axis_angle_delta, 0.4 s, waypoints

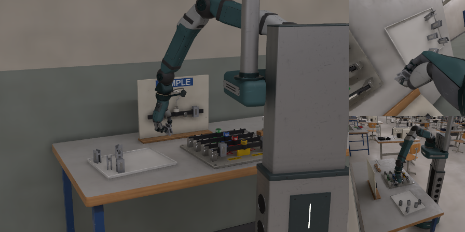R 505 347 114, 46 -39 -79, -40 71 -58, 15, tips 15 32 124, 21 61 125, 5 62 125. Base. Camera -1288 591 593, 96 -15 -23, -16 -99 -1

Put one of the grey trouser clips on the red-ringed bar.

position: -1.9 -5.7 0.1; rotation: 0.26 0.00 -0.96 38.5; gripper: 0.0; thumb: 0.2 1.8 -0.6; index: -0.1 -1.3 -0.5; middle: 0.0 -0.6 -0.3
base: 0.0 0.0 0.0
